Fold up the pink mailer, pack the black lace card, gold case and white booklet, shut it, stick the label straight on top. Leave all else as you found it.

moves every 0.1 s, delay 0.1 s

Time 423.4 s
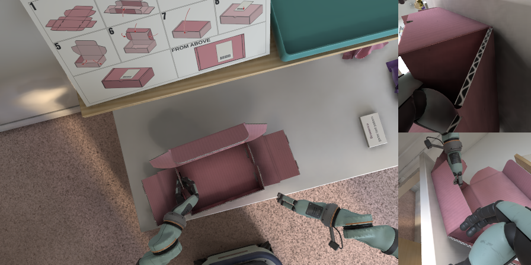C585 R569783230468592520411463528053t513507604i518572605m504572605e667745181 L487787243469552580407500464000t508469604i517459605m504458605e442780141

R532493528504492498500
R522493531506491499500
R508495536508489500500
R496497539510488500500
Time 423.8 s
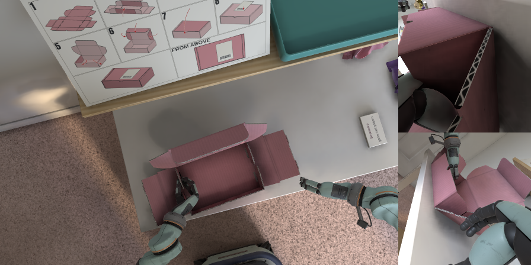C585 R584780244467592521408464515053t513507604i518572605m504572605e668745179 L487787243469552580407499464000t508469604i517459605m504458605e442780141

R490498540511488500500
R487497538511489501500
R489498528508492501500
R492498518506495500500
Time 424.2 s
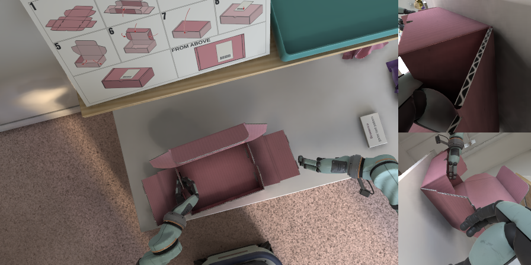C585 R581779261461587529408462492053t513507604i518572605m504572605e655755191 L487787243469552580407499464000t508469604i517459605m504458605e442780141

R495498509
R498499502501499499500
hold
hold
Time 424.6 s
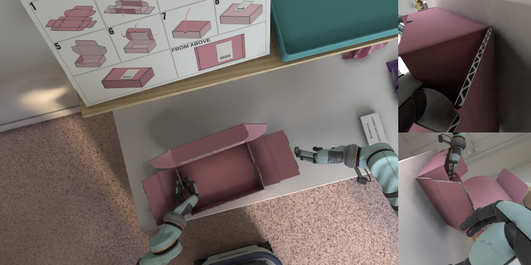C585 R579778266459586531409462485053t513507604i518572605m504572605e650756195 L487787243469552580407499464000t508469604i517459605m504458605e442780141

hold
hold
R498500500
hold
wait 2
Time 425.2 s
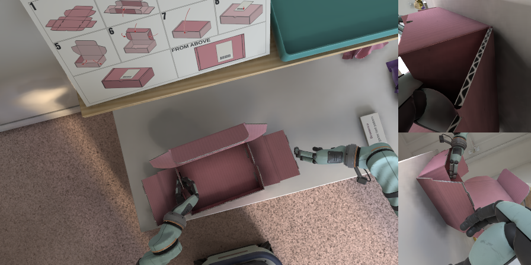C585 R579779266459586531409462485053t513507604i518572605m504572605e650756195 L487787243469552580407499464000t508469604i517459605m504458605e442780141

R493498499500500501500
R486497497
R478495495500499502500
R472493494499499503500
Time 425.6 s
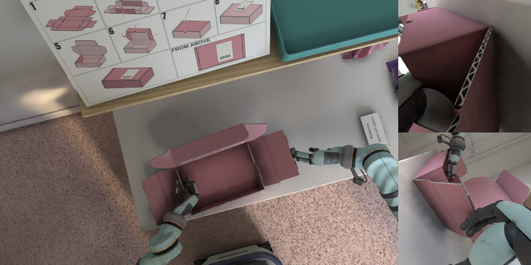C585 R575778265458585531409461484053t513507604i518572605m504572605e649757195 L487787243469552580407499464000t508469604i517459605m504458605e442780141

R470491493499500505500e491502506
R472490492499500505500
R472490491500500504500
R471489491
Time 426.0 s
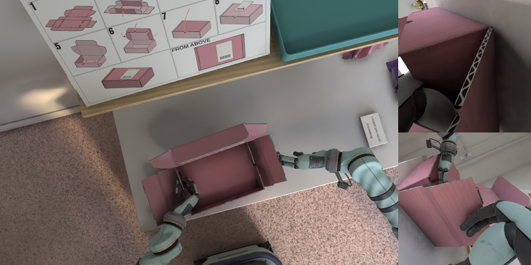C585 R562774262452583530412455485053t513507604i518572605m504572605e646758198 L487787243469552580407500464000t508469604i517459605m504458605e442780140

R471490491502500498500
R470492491504500495500
R470495491506499492500
R471500492508497489500
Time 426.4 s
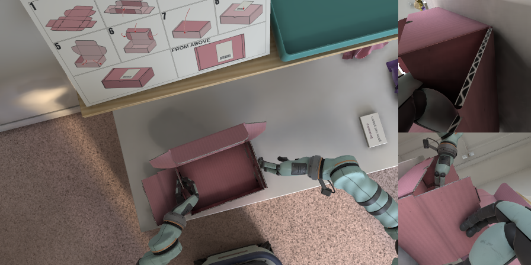C585 R550771258456583534410460483052t513507604i517570605m504572605e642756201 L487787243469552580407499464000t508469604i517459605m504458605e442780140

R474506494509496488500i500504500
R477512495510495488500i501508500
R483518496509495489500i501508500
R489522498508496491500t500503500i501499500m500497500
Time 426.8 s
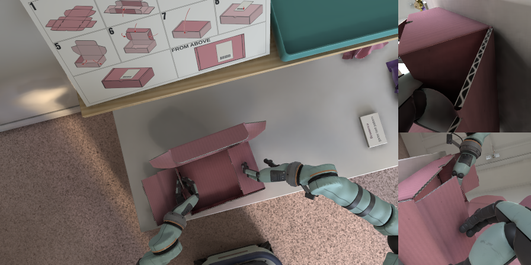C585 R540774256468584543406479472051t513507604i517569605m504572605e636753206 L487787243469552580407500464000t508469604i517459605m504458605e442780141

R495522499507496494500t500506500i501495500m500495500
R498521500506497496500i501495500
R499517501505499497500t500505500i501495500m500495500
R499514501504499496500t500504500i500501500m500495500 L498509500501500500500
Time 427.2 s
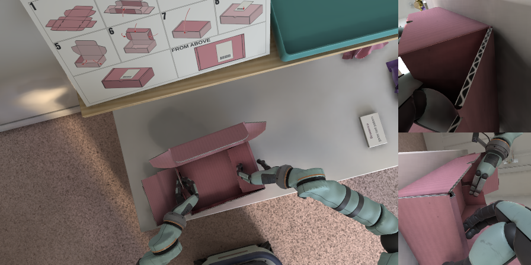C585 R538783255472582551407489466044t513511604i517567605m504567605e632756207 L487787243469552580407499464000t508469604i517459605m504458605e442780141

R499511501503500496500t500504500m500495500
R500508502502500496500t500504500m500495500
R501506502501500496500t500504500m500498500
R501504501501500497500t500504500m500501500
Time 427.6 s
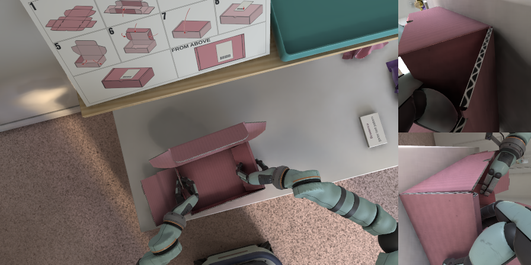C585 R538787256476581554406495465038t513516604i517569605m503563605e631757206 L487787243469552580407500464000t508469604i517459605m504458605e442781140

R501503501t500504500m500501500
R501503501500500498500t500501500
R502503501t501513497i500490499m500493498
R502503501500501499500t503527491i500480497m500489497
